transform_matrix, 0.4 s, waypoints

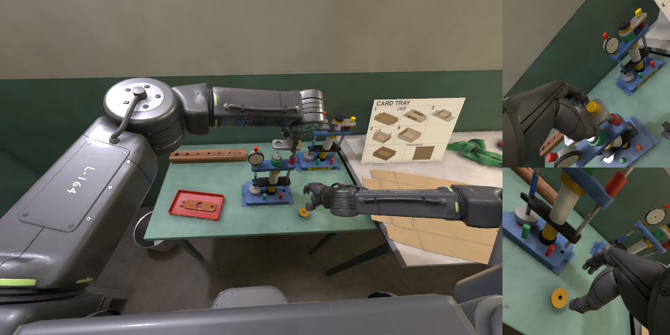R 434 -244 116, 2 3 -100, 100 -1 2, 56, tips 12 4 105, 20 74 105, 5 73 105, -8 34 55, -18 33 50. L 536 -161 315, -1 0 -100, -100 8 1, 35, tips 12 -14 105, 20 -61 105, 5 -62 105, -8 -36 47, -18 -35 43. Base. Head -3 50. Camera 132 -7 688, 64 -3 -77, -5 -100 0
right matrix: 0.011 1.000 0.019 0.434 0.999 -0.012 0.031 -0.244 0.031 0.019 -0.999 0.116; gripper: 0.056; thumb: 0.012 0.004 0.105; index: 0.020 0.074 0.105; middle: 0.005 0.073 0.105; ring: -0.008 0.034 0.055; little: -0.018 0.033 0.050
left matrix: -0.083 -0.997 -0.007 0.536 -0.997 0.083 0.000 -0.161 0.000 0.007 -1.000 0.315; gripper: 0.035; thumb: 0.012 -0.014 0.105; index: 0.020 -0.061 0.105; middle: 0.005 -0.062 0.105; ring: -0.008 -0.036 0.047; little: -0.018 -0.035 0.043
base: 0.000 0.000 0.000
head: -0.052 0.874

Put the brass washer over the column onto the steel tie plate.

right matrix: 0.013 1.000 0.017 0.427 1.000 -0.013 0.002 -0.242 0.002 0.017 -1.000 0.056; thumb: 0.012 0.005 0.105; ring: -0.008 0.034 0.054; little: -0.017 0.033 0.050
left matrix: -0.015 -1.000 0.001 0.534 -1.000 0.015 0.001 -0.161 -0.001 -0.001 -1.000 0.281; gripper: 0.020; thumb: 0.016 -0.053 0.090; index: 0.018 -0.042 0.099; middle: 0.005 -0.043 0.097
head: -0.051 0.874
